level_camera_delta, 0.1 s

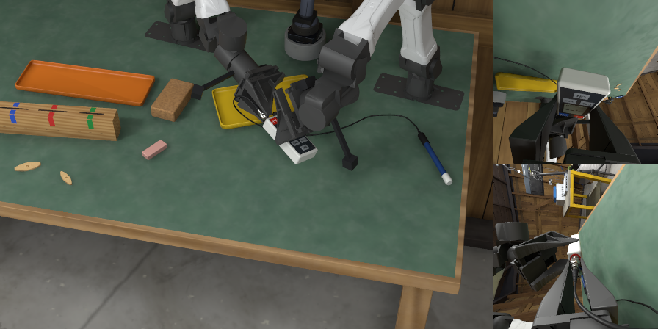R -4 1115 1209, 59 24 -77, -38 93 0, 18. L 46 1135 1162, -61 70 38, -72 -28 -64, 55. Camera 1250, -3 72 69, 100 4 0

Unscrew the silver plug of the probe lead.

R503502500497497504511 L500500500500500500490
